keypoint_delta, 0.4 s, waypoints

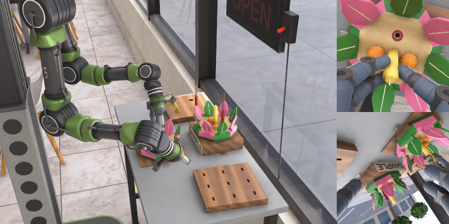R -10 822 1142, 8 62 78, -81 -42 42, 78, tips 0 -48 146, 12 47 147, -12 47 147. L -72 872 1385, 0 100 5, 37 5 -93, 7, tips 0 13 145, 12 -11 146, -12 -11 146. Base. Camera 986, -2 50 87, 100 4 0

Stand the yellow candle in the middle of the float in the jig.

R500500500504502498497498502t500500500i500501501m500501500 L500501500504500490496499512t500508500i500492500m500492500 B500500500
